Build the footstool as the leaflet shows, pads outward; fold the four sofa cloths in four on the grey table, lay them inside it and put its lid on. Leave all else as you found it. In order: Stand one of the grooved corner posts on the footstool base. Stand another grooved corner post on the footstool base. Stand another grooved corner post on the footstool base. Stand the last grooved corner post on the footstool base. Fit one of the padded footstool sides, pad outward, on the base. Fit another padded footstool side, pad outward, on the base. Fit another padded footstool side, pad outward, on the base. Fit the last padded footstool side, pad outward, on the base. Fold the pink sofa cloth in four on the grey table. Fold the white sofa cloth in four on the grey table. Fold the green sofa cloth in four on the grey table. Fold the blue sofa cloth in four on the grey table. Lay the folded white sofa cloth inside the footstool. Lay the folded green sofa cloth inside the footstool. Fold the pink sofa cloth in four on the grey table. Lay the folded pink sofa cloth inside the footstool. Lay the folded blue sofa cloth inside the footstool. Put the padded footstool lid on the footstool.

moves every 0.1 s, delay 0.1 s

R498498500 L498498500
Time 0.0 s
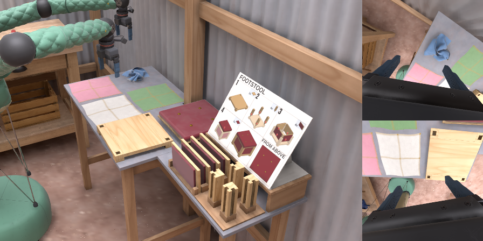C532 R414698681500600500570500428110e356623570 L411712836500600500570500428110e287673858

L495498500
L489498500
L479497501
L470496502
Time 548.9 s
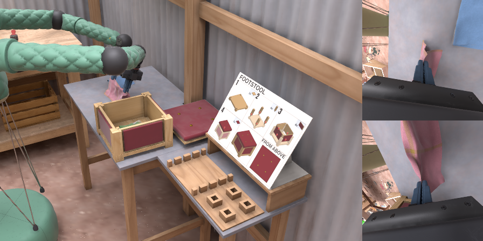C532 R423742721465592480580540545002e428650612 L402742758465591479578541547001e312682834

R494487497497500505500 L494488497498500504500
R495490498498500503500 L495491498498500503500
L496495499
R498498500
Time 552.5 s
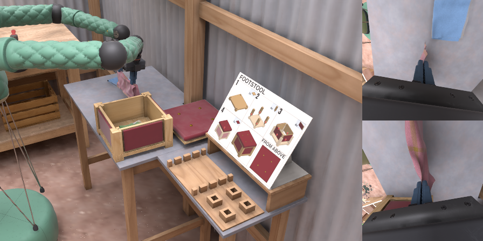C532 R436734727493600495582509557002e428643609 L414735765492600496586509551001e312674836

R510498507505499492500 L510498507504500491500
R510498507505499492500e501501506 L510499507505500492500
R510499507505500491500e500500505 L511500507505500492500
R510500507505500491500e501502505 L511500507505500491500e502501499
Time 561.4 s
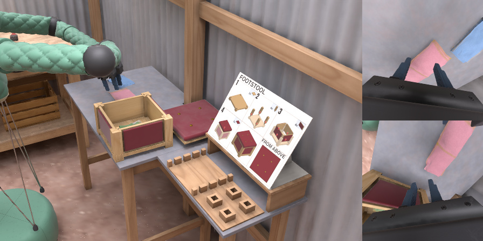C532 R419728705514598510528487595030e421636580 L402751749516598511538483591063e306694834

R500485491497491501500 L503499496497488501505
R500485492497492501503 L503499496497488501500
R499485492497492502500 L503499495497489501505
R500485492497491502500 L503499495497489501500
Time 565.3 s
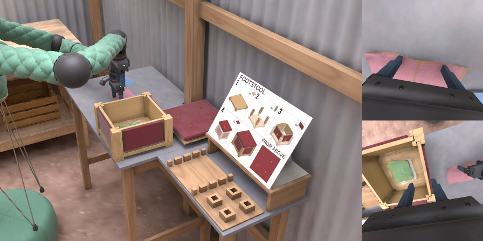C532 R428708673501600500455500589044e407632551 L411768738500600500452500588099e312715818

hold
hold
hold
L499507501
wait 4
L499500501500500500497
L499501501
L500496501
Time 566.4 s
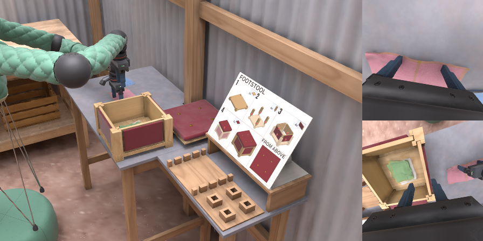C532 R428708673500600500455500589044e407632551 L411768739500600500452500588099e312715818

L500491501500500500490
L504487503
L508487504500500499489
L512491506
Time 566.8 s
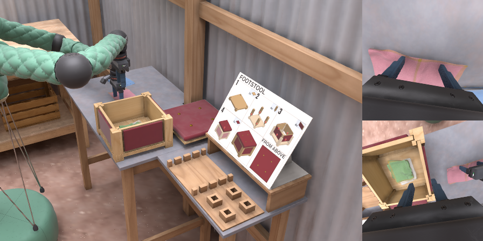C532 R428708673501600500455500589044e406632550 L413765739500600500452500588077e314713818

L515496508500500500492
L515501508
L514505507500500500497
L510508505
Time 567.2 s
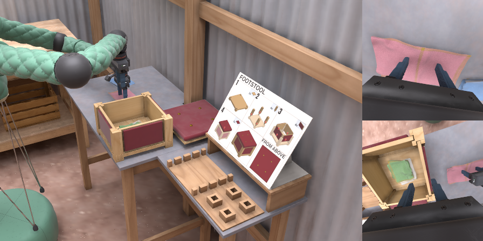C532 R428708673501600500455500589044e406632550 L419764742500600500452500588065e317711816

L506510504
L503508502
L502505501
L500503501500500499497
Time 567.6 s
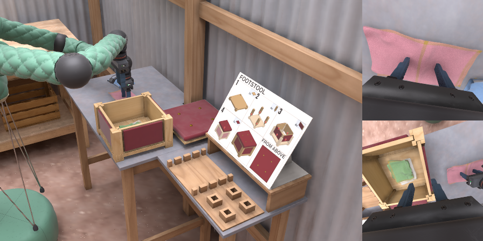C532 R428708673501600500455500589044e406632550 L422768744500600500452500588065e317712815

hold
hold
L499503500500500500500
L499505500
L499507500
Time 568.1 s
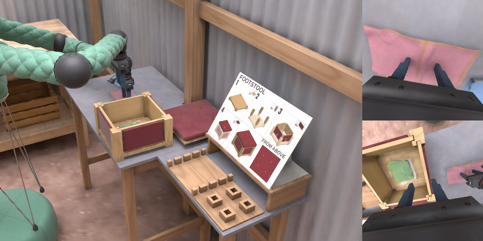C532 R428708673501600500455500589044e407632551 L422768744500600500452500588062e317712815

L498508501500500500503
L498509501
hold
hold
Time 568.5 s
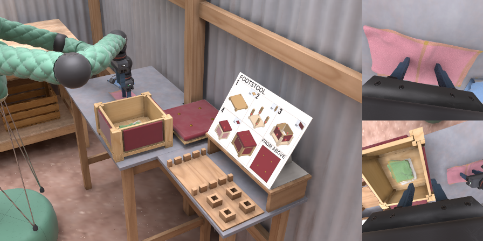C532 R428708673501600500455500589044e407632551 L422768744500600500452500588064e317712815

hold
hold
hold
L498509500500500500493
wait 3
L498508501500500500495
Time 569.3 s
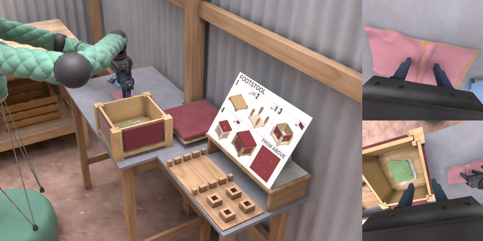C532 R428708673501600500455500589044e407632551 L422768744500600500452500588058e318712815

L498509501
L498509501500500500494
hold
L498509500500500500495
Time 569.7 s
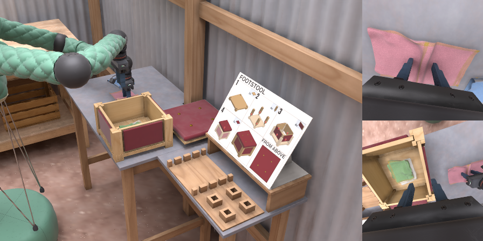C532 R428708673501600500455500589044e407632551 L422768744500600500452500588048e318712815

hold
L497509500500500500494
hold
L497509500500500500495
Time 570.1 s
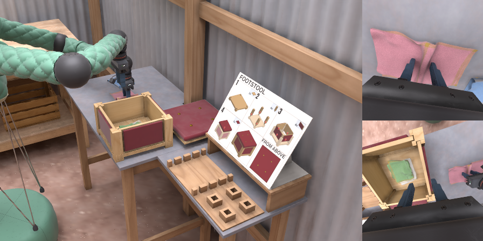C532 R428708673501600500455500589044e407632551 L423768744500600500452500588038e318712815

hold
L497509501500500500494
hold
L497509500500500501494
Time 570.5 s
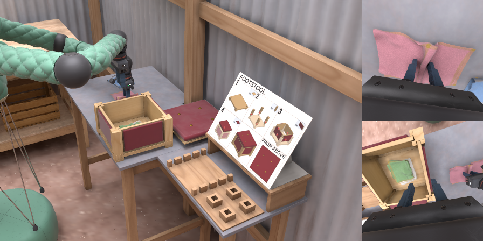C532 R428708673501600500455500589044e407632551 L423768744501600500452500588028e317712815

hold
L497509500500500500495
hold
L497509501500500500494
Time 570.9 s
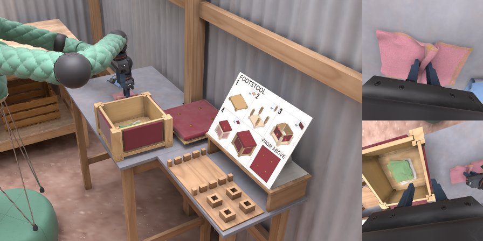C532 R428708673501600500455500589044e407632551 L423768744501600500452500588019e317712815

hold
L497510500500500501495
hold
L498509500500500500495
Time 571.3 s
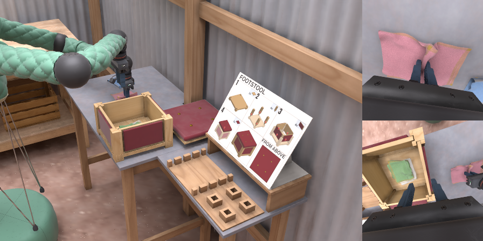C532 R428708673501600500455500589044e407632551 L422768744500600500452500587010e318712815

L498509500500500500495
hold
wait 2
L498509499500500500490
hold
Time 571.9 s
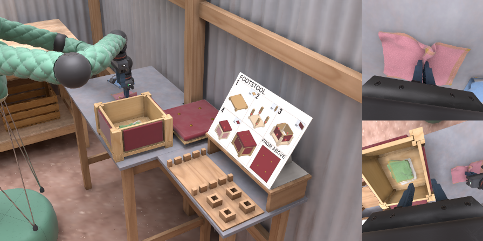C532 R428708673501600500455500589044e407632551 L422768744500600500451500587003e318712815

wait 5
L498500500
L498501499
hold
hold
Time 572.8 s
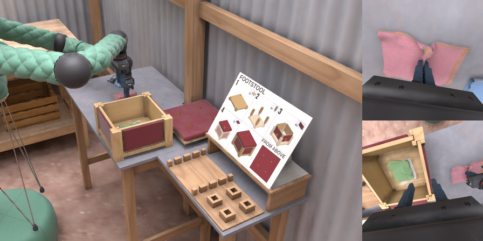C532 R428708673500600500455500589044e406632550 L423768744500600500451500587002e318712815

hold
hold
hold
L498498499499500500500
L497494499497500499500
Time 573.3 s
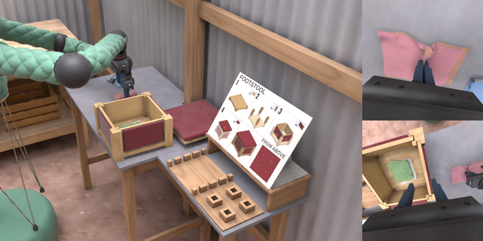C532 R428708673501600500455500589044e406632550 L422768744500600500451500587002e317712815

L497489498496500498500
L498485498495500497500
L498484498494500497500
L498485497493501496500
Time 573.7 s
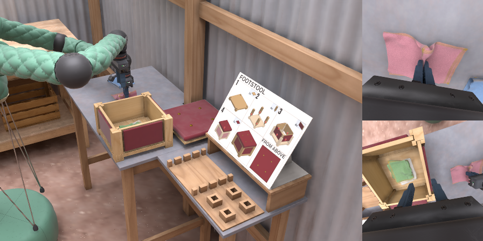C532 R428708673501600500455500589044e406632550 L422764743503600494452507587002e315712817

L499487496492501496500
L499489496492500496500
L499490496492500496500
L499489496492500495500
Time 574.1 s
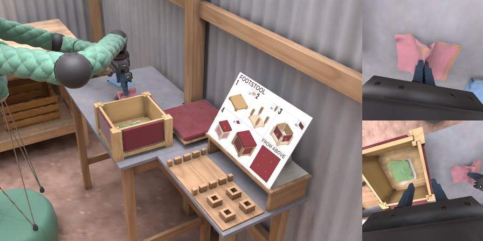C532 R428708673501600500455500589044e406632550 L422759741509598483453519586002e311714820

L499488496492500495500
L499488496492500496500
L499489496491500496500
L499489496492500495500
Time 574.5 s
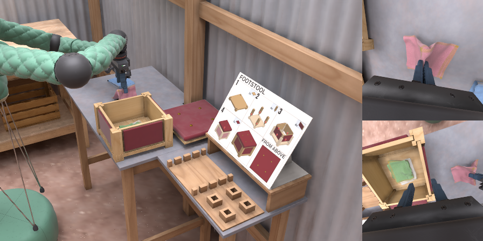C532 R428708673501600500455500589044e406632550 L422754739515595472455532583002e306717821

L499489496492500495500
L499488496492500496500
L499489496492500496500
L499489495492500495500
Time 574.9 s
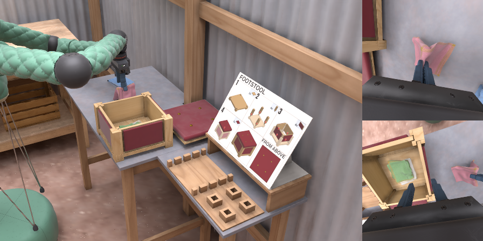C532 R428708673501600500455500589044e406632550 L422750738521590461457544579002e302719822

L499489495492500495500
L499490494492500496500
L499489494492500496500
L499489494492500495500
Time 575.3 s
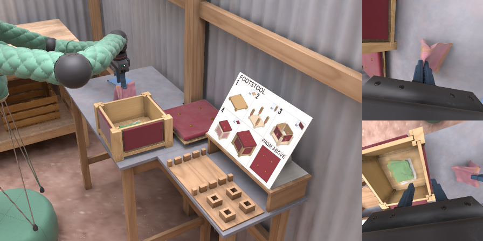C532 R428708673501600500455500589044e406632550 L422746735526583451460555573002e299723822

L499489493491500495500
L500490494491500496500
L500490495493500496500
L499491496494499496500
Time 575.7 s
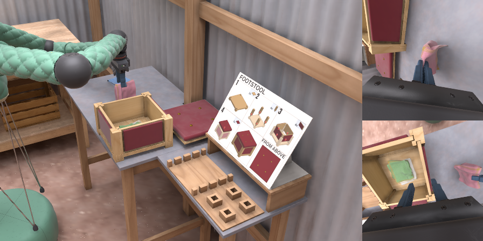C532 R428708673501600500455500589044e406632550 L423742733531575442464566566002e295727822

L498494496496499497500
L499495498497500498500
hold
L499498500
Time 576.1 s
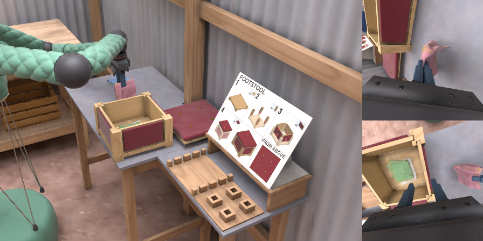C532 R428708673501600500455500589044e406632550 L423740731534571438466571562002e294728821

hold
hold
hold
Le504498499
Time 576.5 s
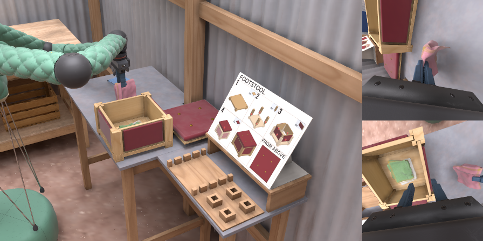C532 R428708673501600500455500589044e406632550 L423740731534571438466571562002e294728821

Le506486507
Le508475515
L499498501e509469517
Le509469516
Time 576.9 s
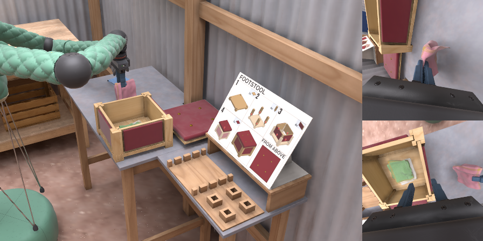C532 R428708673501600500455500589044e406632550 L423740731534571438466571562002e295719827

Le510467515
Le510469513
Le511468511
Le510470509
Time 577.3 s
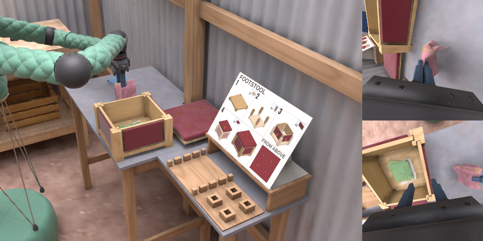C532 R428708673501600500455500589044e406632550 L423740731534571438466571562002e298705834

Le511468508
Le512469506
L498498500e512469505
Le512470504
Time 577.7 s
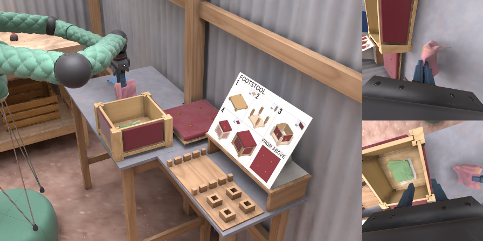C532 R428708673501600500455500589044e406632550 L423740731534571438466571562002e301690839

Le512471502
Le512471501
Le514470499
Le513473498
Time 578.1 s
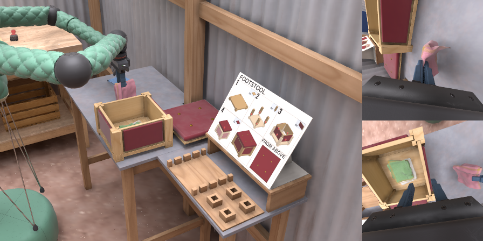C532 R428708673501600500455500589044e406632550 L423740731534571438466571562002e305676841

Le512481496
hold
hold
hold
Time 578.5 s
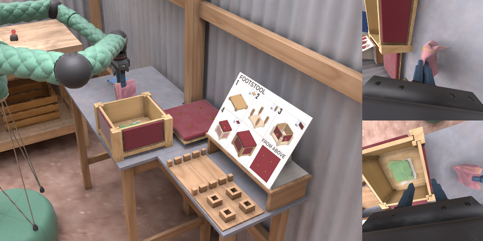C532 R428708673501600500455500589044e406632550 L423740731534571438466571562002e307669841

hold
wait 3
L499501500
L498503501
L498506502
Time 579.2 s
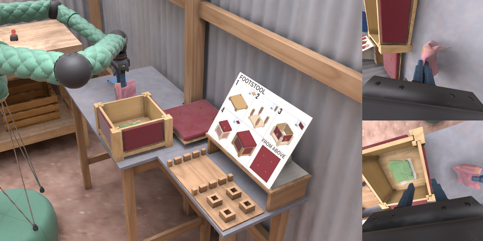C532 R428708673501600500455500589044e406632550 L423741731534571438466571562002e307670841

L497507504
L495507507
L492505511
L490503514
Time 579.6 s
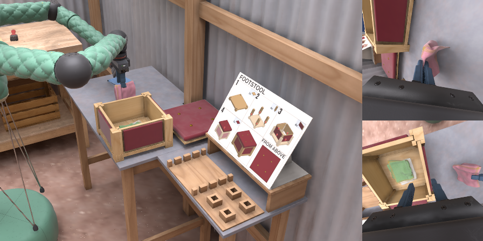C532 R428708673501600500455500589044e406632550 L421744734534571438466571562002e304672842

L490502516
L491503515
L491505515
L491507514
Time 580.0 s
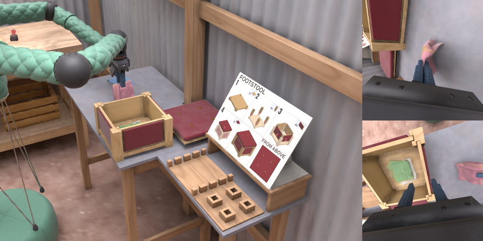C532 R428708673501600500455500589044e406632550 L418747741534571438466571562002e299674845

L492508513
L492509513
L492509513e494509501
L492510512e494509501
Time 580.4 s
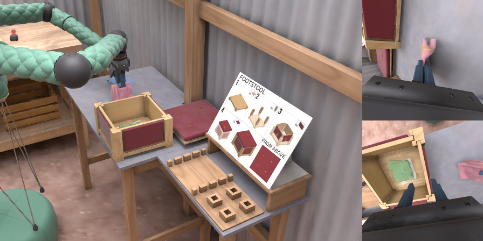C532 R428708673501600500455500589044e406632550 L415751746534571438466571562002e294676847

L492510512e493511501
L492511512e494513500
L493511511e494512500
L492511510e494512500
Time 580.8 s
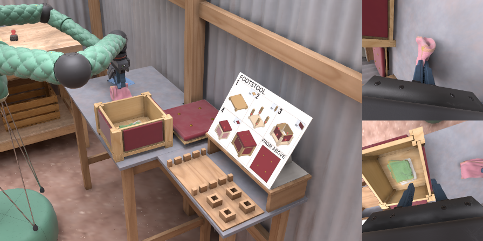C532 R428708673501600500455500589044e406632550 L412756751534571438466571562002e290679848

L492511511e494512500
L493511512e494511500
L493510512
L493509510
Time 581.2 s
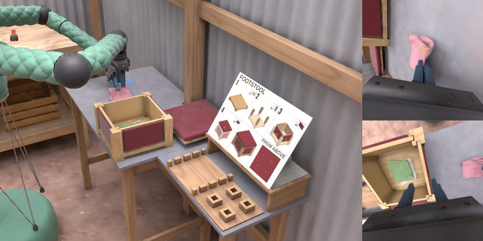C532 R428708673501600500455500589044e406632550 L409761756534571438466571562002e286682849

L494507508
L496504506
L497503505
hold
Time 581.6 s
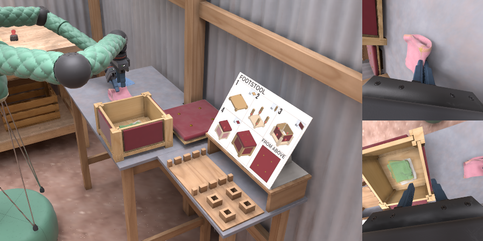C532 R428708673501600500455500589044e406633550 L408764759534571438466571562002e284683850

hold
L498498500
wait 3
L499499500500500500515
hold
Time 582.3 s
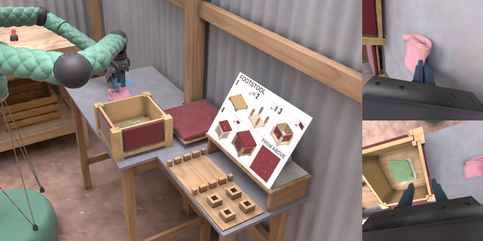C532 R428708673501600500455500589044e406633550 L408764759534571438466571562002e283683850

hold
hold
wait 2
L498497502
L496494504
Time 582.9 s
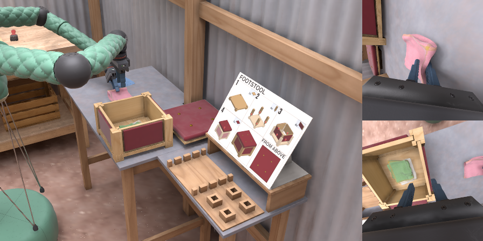C532 R428708673501600500455500589044e406633550 L408764759534571438466571562017e283683850

L495490507
L494487510
L492484512
L491480513
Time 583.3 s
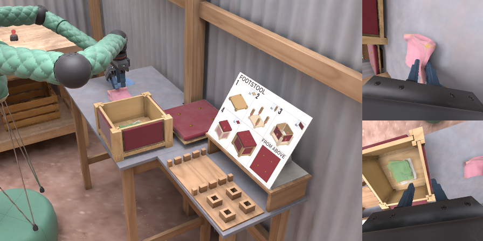C532 R428708673501600500455500589044e406633550 L406761762534571438466571562017e279681852

L493483510
L496490505
hold
hold
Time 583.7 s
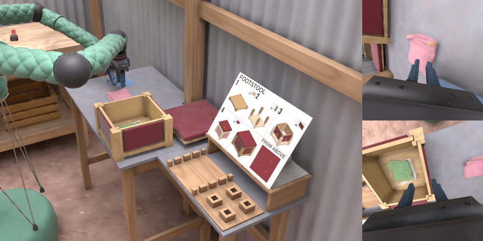C532 R428708673501600500455500589044e406633550 L404755766534571438466571562017e276679854

hold
R500497496
R501496491500501500503 L499499500502500501504
R503495484 L499498500504500502500
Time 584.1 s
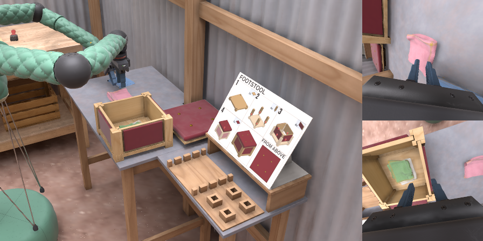C532 R428708672501600500455500589044e405633548 L404756766534571438466570562017e277678854

R506494478500502500500 L500497499505500502504
R508493473500502500500 L499498498506500503500
R510492469500502500503 L499499498507500504504
R510491467500502500500e485503481 L500498499507500504500
